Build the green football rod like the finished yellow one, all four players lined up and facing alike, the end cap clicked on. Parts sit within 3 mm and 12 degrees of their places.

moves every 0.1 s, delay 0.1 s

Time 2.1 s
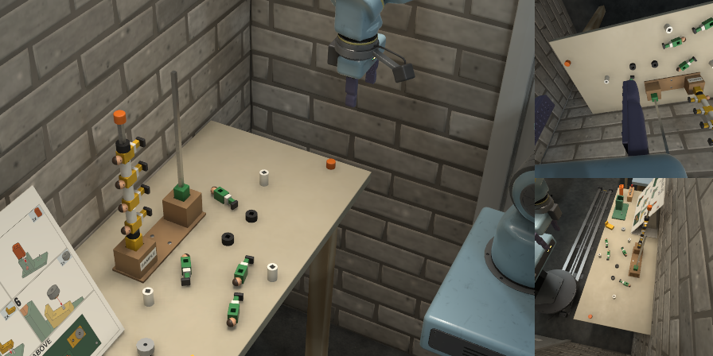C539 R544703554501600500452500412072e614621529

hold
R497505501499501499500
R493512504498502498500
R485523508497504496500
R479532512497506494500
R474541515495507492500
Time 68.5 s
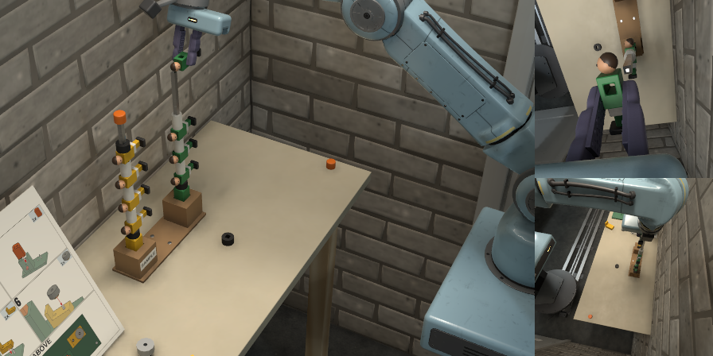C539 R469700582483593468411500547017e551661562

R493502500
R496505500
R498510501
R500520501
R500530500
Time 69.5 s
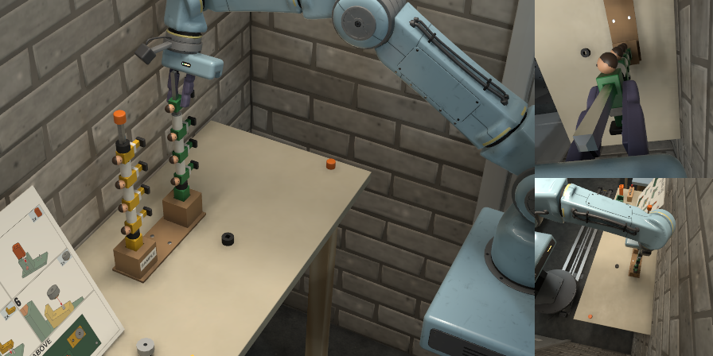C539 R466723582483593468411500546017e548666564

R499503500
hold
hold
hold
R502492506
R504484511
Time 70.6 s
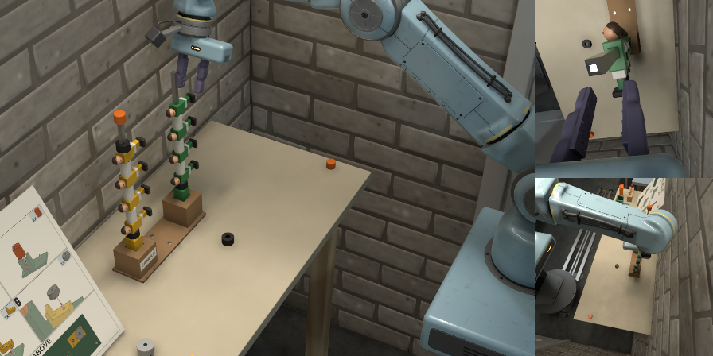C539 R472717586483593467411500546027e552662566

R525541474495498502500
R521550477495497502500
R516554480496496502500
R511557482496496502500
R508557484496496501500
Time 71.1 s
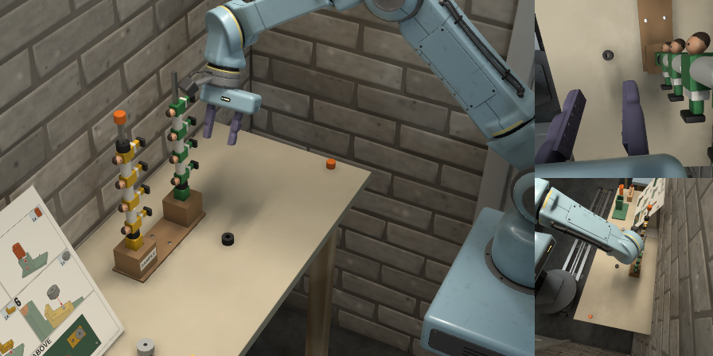C539 R483740574481589458409500541038e558655566

R506558486496496501500
R504555487496496501500
R503546490497497501500
R502535493498498501500
R502525496
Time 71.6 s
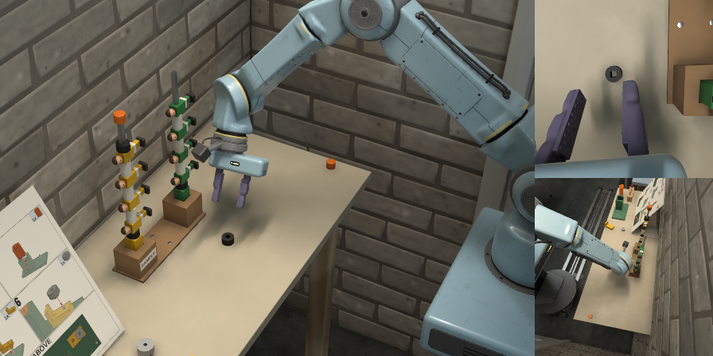C539 R486769566482585451406500534038e551669574

R501515499
R500507500
R500502500
hold
hold
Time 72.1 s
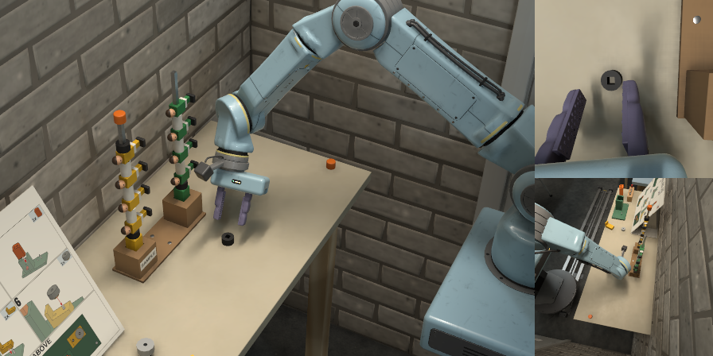C539 R487777565482585450406500533038e549674576

R500509496500500500497
R500518492
R500521493
R501518496
R501513498
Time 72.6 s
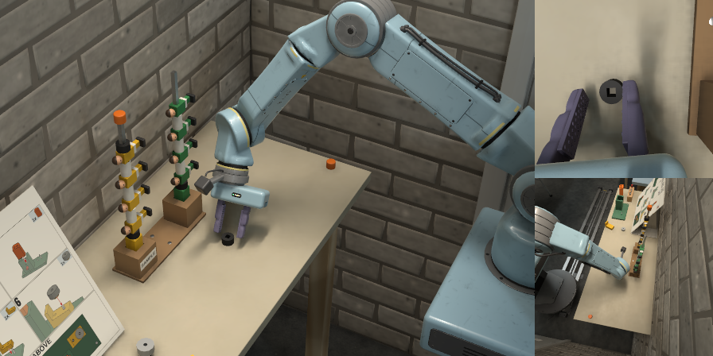C539 R487784562482585450406500533035e547678576

R501507500500500500479
R501503500
hold
hold
hold
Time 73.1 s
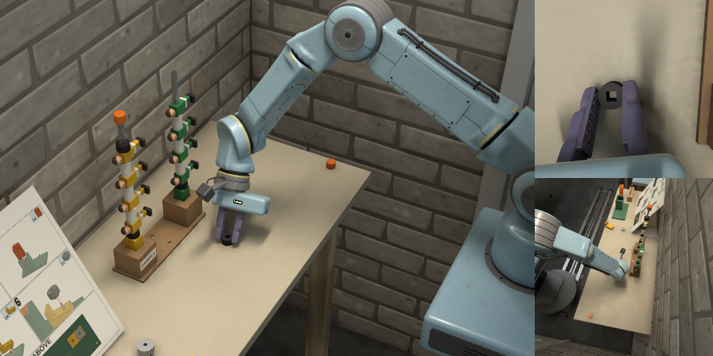C539 R487787562482585450406500533022e546680577

R500491500
R500480500e508485499
R500467502
R499458505
R498450508500501500500
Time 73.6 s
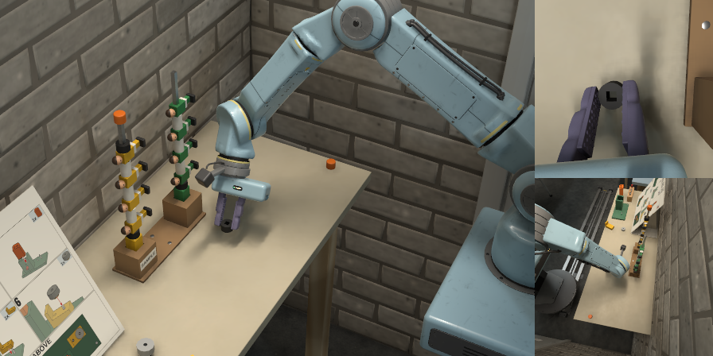C539 R487776563482585450406500534022e549675576

R497445512
R495443515500502500500
R494443516
R493444516
R491445517500501500500
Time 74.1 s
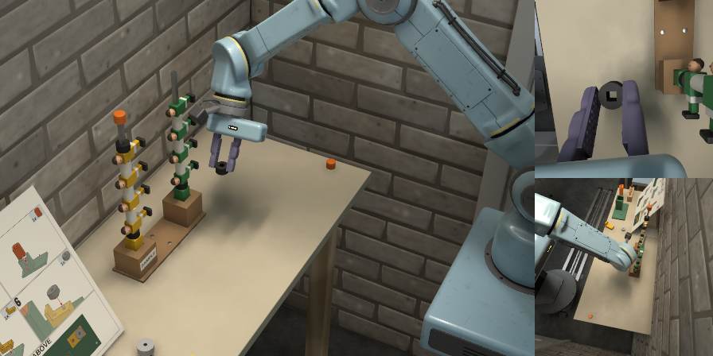C539 R485746570481585451407500536022e557659571

R488446517
R487445517
R485447518
R483449518
R484458515500499500500
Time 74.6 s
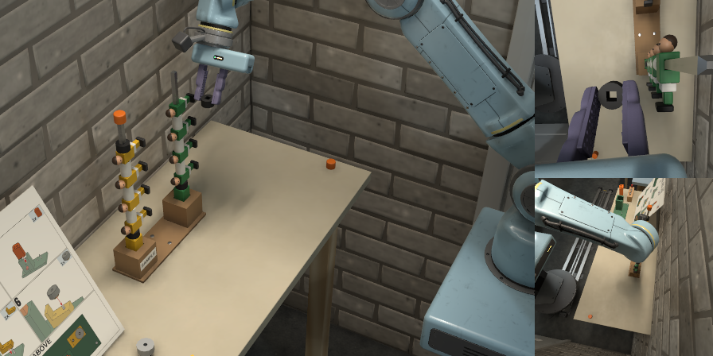C539 R478716580480585451407500537022e560656569

R485464513
R486470511
R486480506
R486490500
R488500495
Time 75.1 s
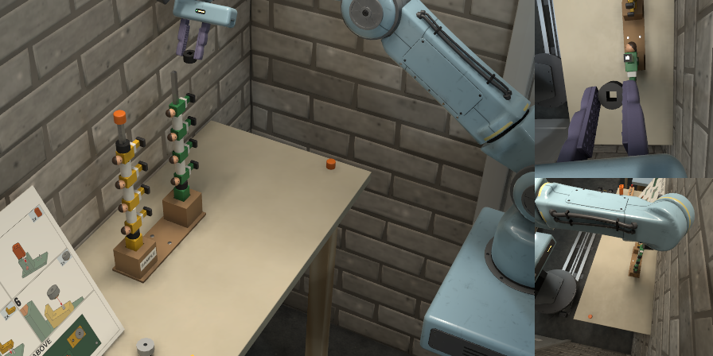C539 R471699585481585451407500536022e552666571

R493505494
hold
R499501499
hold
hold
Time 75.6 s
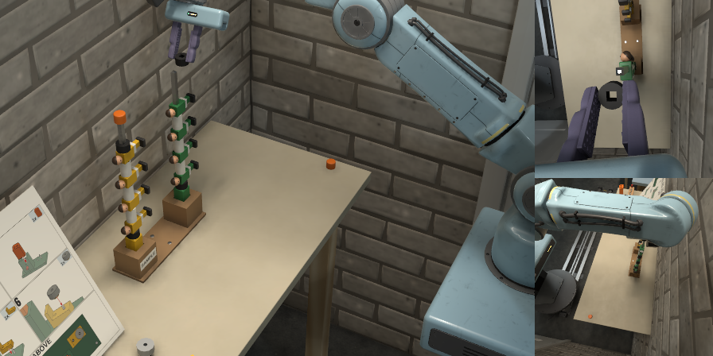C539 R468700583481585451407500536022e549670571

R496501495
R492502491
R491502491
R494502494
R497505497499500500500
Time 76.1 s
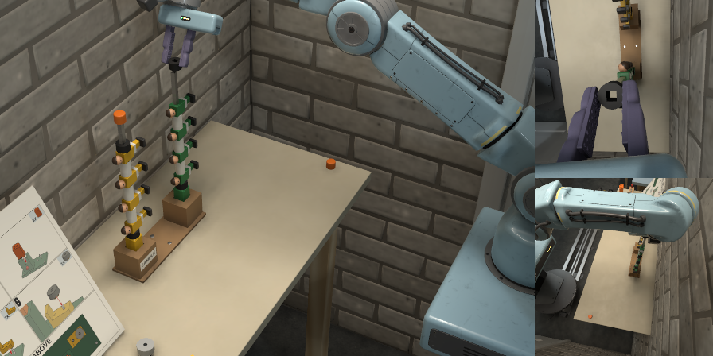C539 R465701580481585451407500536022e546672569

R499509498
R500517500
R500523500
R499528500
R499531500
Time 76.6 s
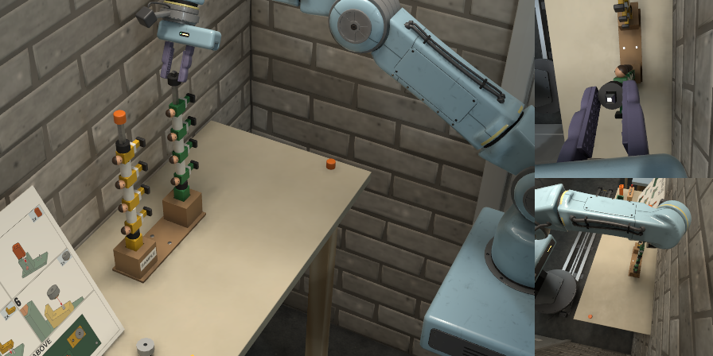C539 R464709579481585450407500536022e547671569

R500525500
R501515500500500500510
R500506500
R499502501
hold
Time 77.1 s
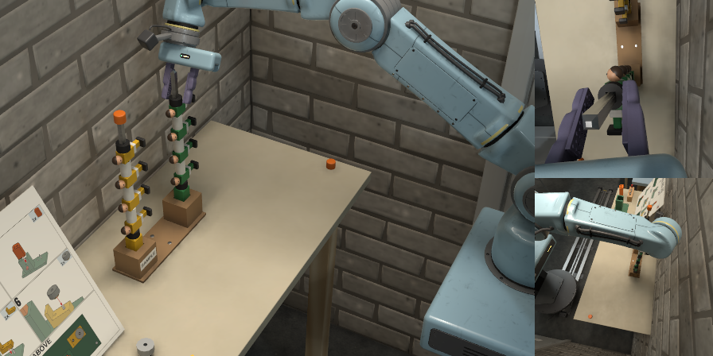C539 R464719579481584450407500536033e548671570

hold
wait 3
R501493507
R504487514
R510485521
R516488524501499500500
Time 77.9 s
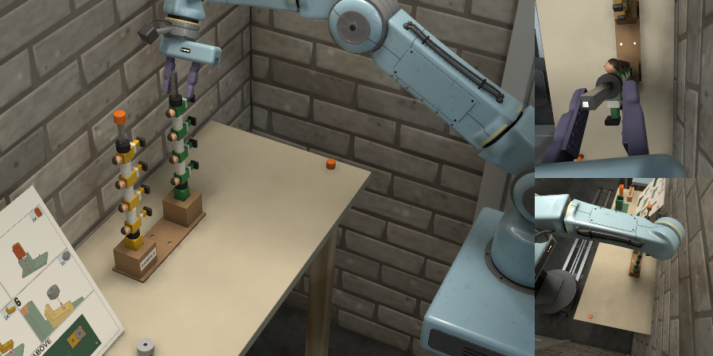C539 R465716582481585450407500536033e547673572

R527502524501497500500
R537518522500495500503e527479517
R543528520500492500500
R545534520500490500500
R544537519500489500500
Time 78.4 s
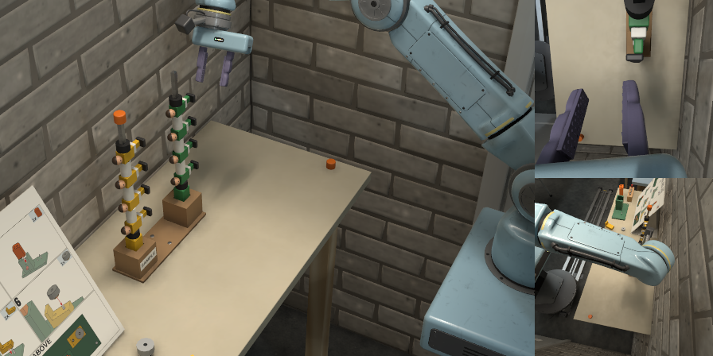C539 R481720595485585449404500529036e558666579

R544537520500489499500
R543538520500489499500
R543539520500488500500
R543539520501487500500
R543539520501487499500
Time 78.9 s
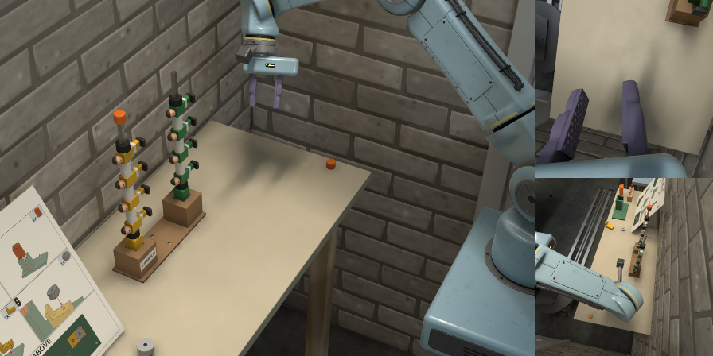C539 R506741605496584447400499507036e568665589

R543540519500488499500
R542540519500488500500
R541540520501487500500
R539539519501488499500
R533534516500490499500
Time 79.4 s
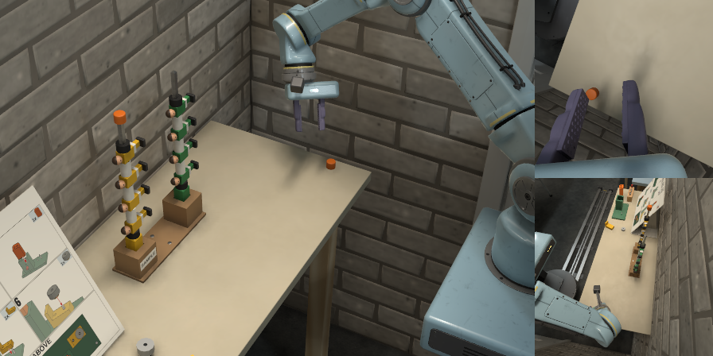C539 R529763616508585448401499483036e574672599

R523526511500493500500
R513520506501496500500
R506514502
R502507501
R500502501500500500500
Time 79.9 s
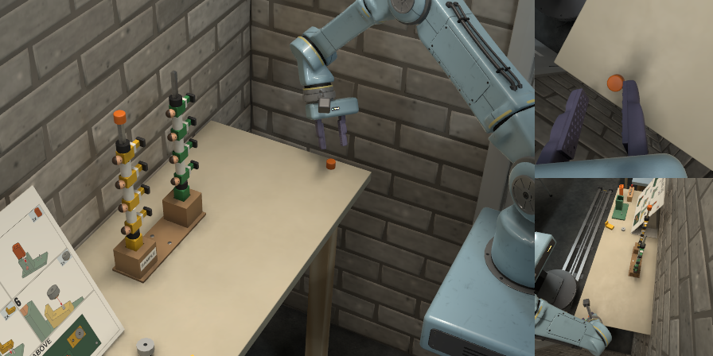C539 R540776621515585449404500472036e576679604

hold
hold
R501509497500500500497
R502519495
R502522496e500512506
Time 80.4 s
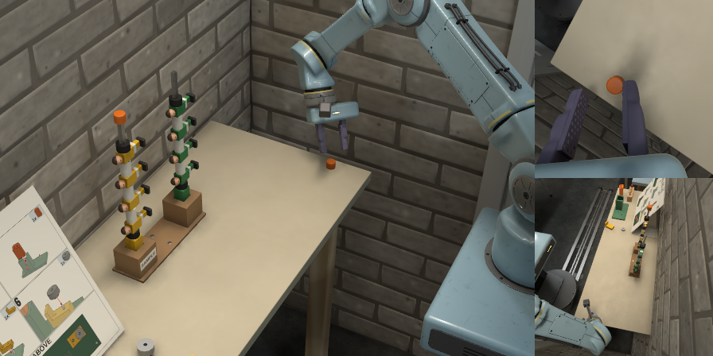C539 R541780620515585449404500472036e576680605

R501517499
R501512500
R500507500500500500478
R501502500
hold
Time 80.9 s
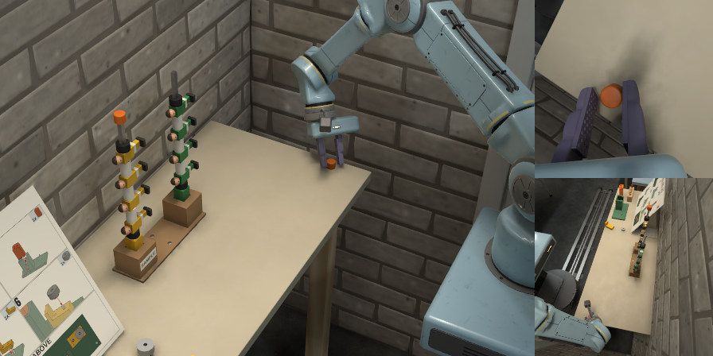C539 R541787619515585449404500472021e575685607

R501500501
hold
R500500500
hold
R500499500
R500491500
R499481499
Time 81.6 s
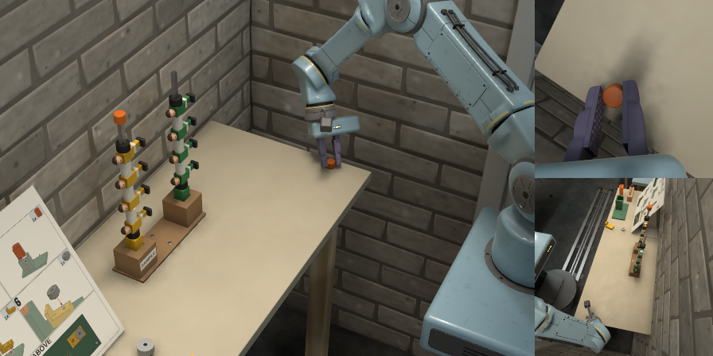C539 R542787620515585449404500472018e576685607

R494470497500502500500
R488462494500504500500
R478457490500507500500
R470455486499510500500
R465456483499512500500
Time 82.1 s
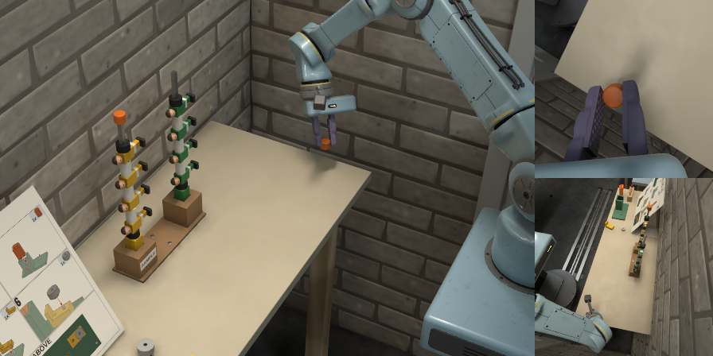C539 R536770617511585449402500478018e576674602

R463457483500512500500
R462457483500512500500
R462458482499513500500
R462459482499513500500
R462460483500512500500
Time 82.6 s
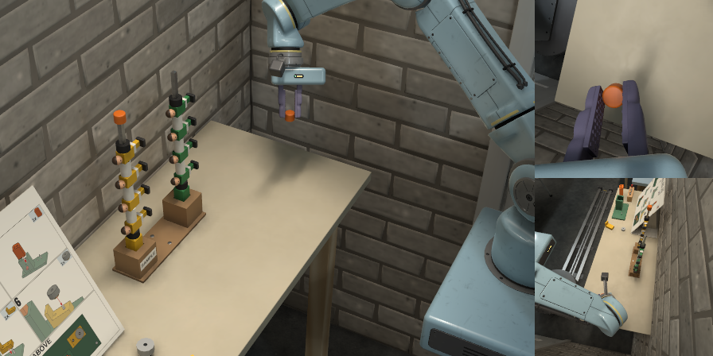C539 R516746608500585447400500501018e572664591

R462460483500512500500
R462459482500513501500e492492485
R461459482499513501500
R461459483499512501500
R461461483500512500500
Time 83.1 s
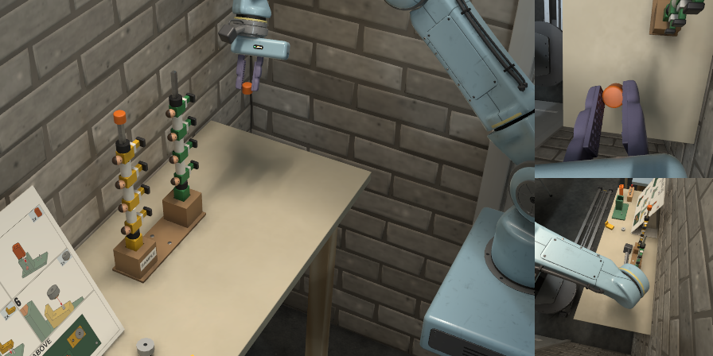C539 R495723599487585449403500525018e567659581

R460461483500512500500
R461462483500511500500
R463466483500510501500
R468475484500507501500
R477486485500505500500
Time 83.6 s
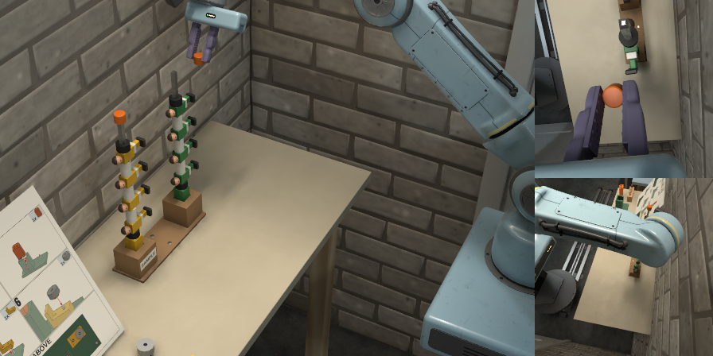C539 R473702589477585453411500545018e556663573

R486497488
R493504491
R497504496
hold
R501500500
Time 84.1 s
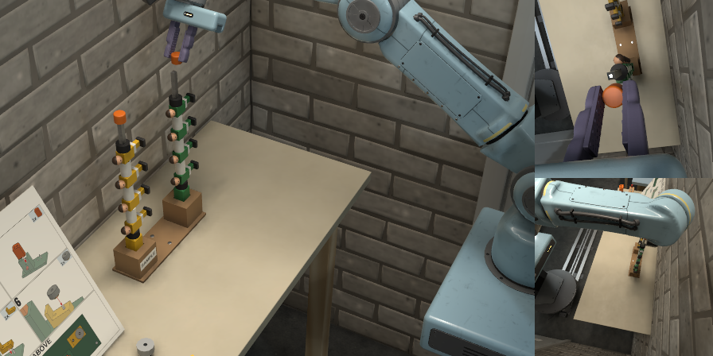C539 R466700584475585454413500549018e551667570

hold
hold
R498501494
R496501490
R496501490
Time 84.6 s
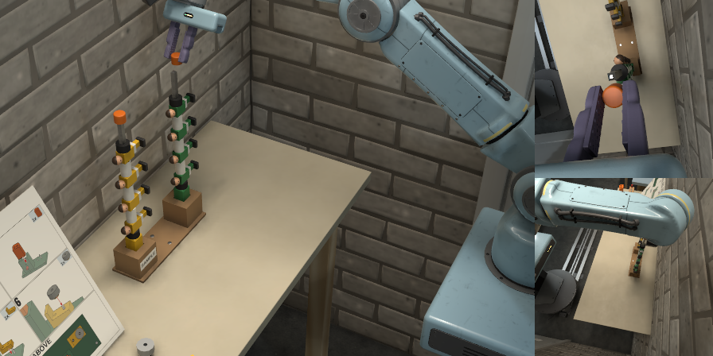C539 R466700583475585454413500549018e551666569

R498502493
R499504496
R500506499
R500508501
R500508500
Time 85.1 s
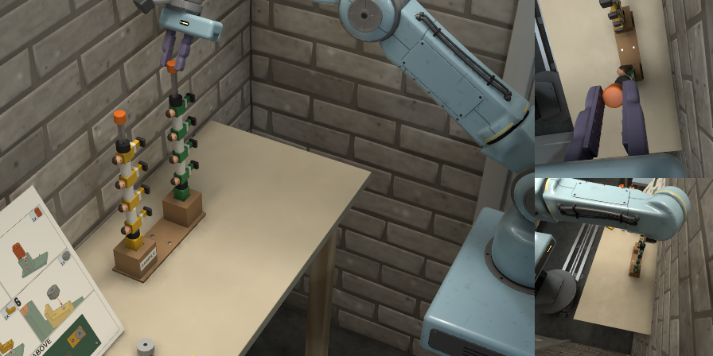C539 R465702579475585454413500549018e551665568

R500509500
R500508500
R500509501
R499511501500500500500
hold
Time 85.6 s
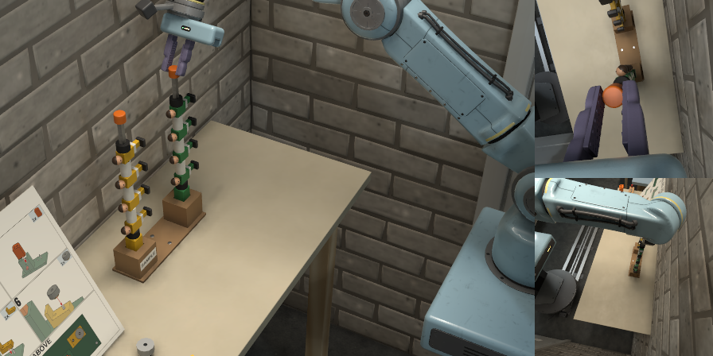C539 R465704579474585454413500549018e551664568

hold
R498510500
hold
R498509500
R498505501
R498501501501500499512
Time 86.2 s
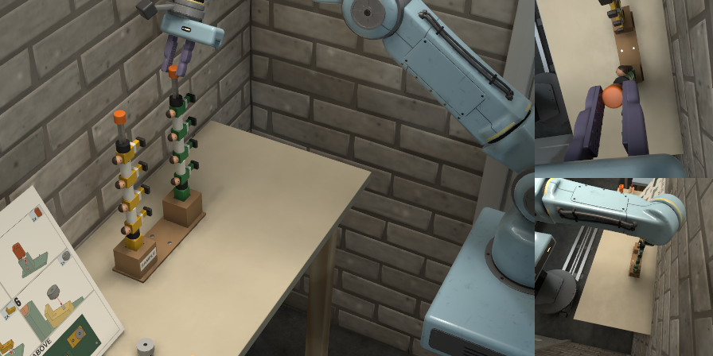C539 R465704579474584453413500549018e552664568

hold
R499499500
R499493501
R499489501
R499489500
